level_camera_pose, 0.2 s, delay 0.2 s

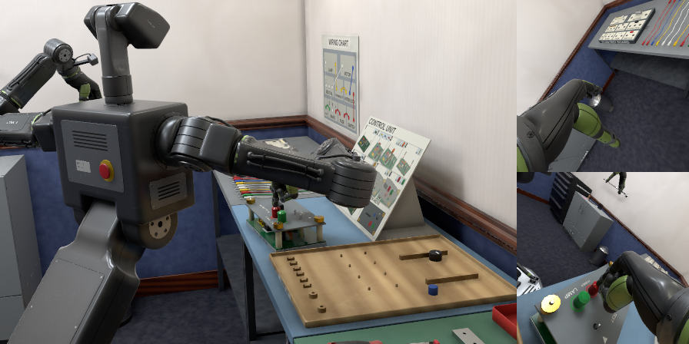R 27 474 1508, -31 94 17, -69 -34 64, 0, tips 21 44 80, 17 48 124, 6 44 74, -10 40 66, -22 39 60. L -537 257 1849, 0 100 0, -31 0 -95, 96, tips 15 12 123, 21 -106 124, 4 -106 125, -13 -107 122, -28 -104 102. Base. Camera 579, -1 25 97, 100 5 0
R507619627469594517431466564000t500500500i500500500m500500500r500500500l500500500 L366564712500600500469500405096t500500500i500500500m500500500r500500500l500500500 B500500500

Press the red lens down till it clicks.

R506624626470594515431467564000i499501500 L366564712500600499469499405096
